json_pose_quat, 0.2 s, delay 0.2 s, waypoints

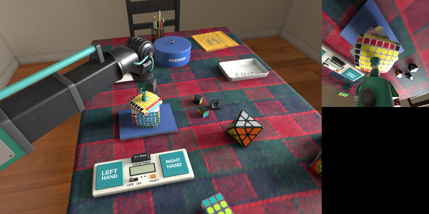R 484 -542 861, 0 0 -100, 90 -43 0, 0. Camera -63 -513 1336, 72 -11 -68, -18 -98 -3
{"arm": {"position": [0.484, -0.542, 0.861], "rotation": [0.002, 0.846, 0.532, 0.001], "gripper": 0.000}}

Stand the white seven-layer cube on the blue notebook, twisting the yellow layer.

{"arm": {"position": [0.483, -0.542, 0.860], "rotation": [0.001, 0.847, 0.532, 0.001], "gripper": 0.040}}
